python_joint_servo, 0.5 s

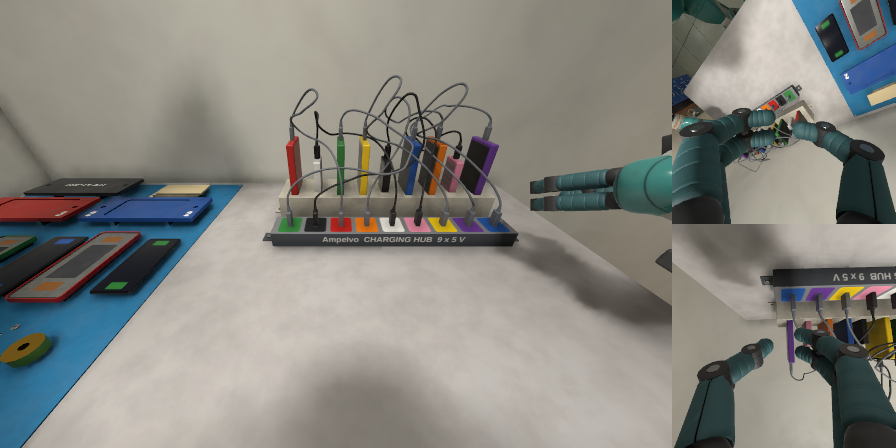R joints 62 87 -86 133 -3 -55 14, 481 -305 119, 86 3 -51, -4 100 -1, 23, tips 0 -20 145, 12 19 147, -12 20 147. L joints 93 66 -49 90 110 -103 -78, 468 204 367, 1 -27 -96, 64 74 -20, 16, tips 0 17 129, 12 -16 130, -12 -16 130. Torso joints 482. Base. Head 0 33. Camera 197 0 257, 84 0 -54, 0 -100 0
right.servo_j([1.081, 1.511, -1.498, 2.322, -0.058, -0.962, 0.252])
right.gripper.move(0.023)
right.move_thumb(0.000, -0.020, 0.145)
right.move_index(0.012, 0.019, 0.147)
right.move_middle(-0.012, 0.020, 0.147)
left.servo_j([1.623, 1.160, -0.848, 1.574, 1.928, -1.801, -1.360])
left.gripper.move(0.016)
left.move_thumb(0.000, 0.017, 0.129)
left.move_index(0.012, -0.016, 0.130)
left.move_middle(-0.012, -0.016, 0.130)
torso.move(0.482)
base.move(0.000, 0.000, 0.000)
head.move(-0.001, 0.576)

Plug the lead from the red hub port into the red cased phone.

right.servo_j([1.273, 1.949, -1.471, 2.350, 0.592, -0.426, -0.339])
right.move_thumb(0.000, -0.021, 0.145)
right.move_middle(-0.012, 0.019, 0.147)
left.servo_j([1.623, 1.159, -0.849, 1.572, 1.927, -1.801, -1.360])
left.gripper.move(0.017)
left.move_thumb(0.000, 0.017, 0.130)
